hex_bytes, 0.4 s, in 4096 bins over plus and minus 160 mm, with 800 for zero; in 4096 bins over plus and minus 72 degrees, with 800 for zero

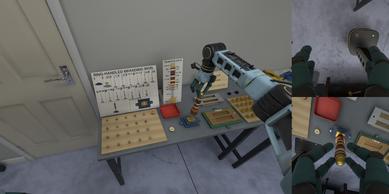R 284 477 522, 0 100 -1, 85 0 53, 26, tips 19 -21 131, 19 21 131, -19 18 133, -19 -19 133. L -402 514 37, 0 100 0, 98 0 21, 112, tips 19 66 131, 19 -66 131, -19 -66 131, -19 66 131. Base. Head -12 45. Camera 1523, 0 71 71, 100 0 0

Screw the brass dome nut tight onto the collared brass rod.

7BB8AB80C7FB7F5D02C4A800800800800800800800800800800800800800800800800800800000800800800800800800800800800800800800800800800800800
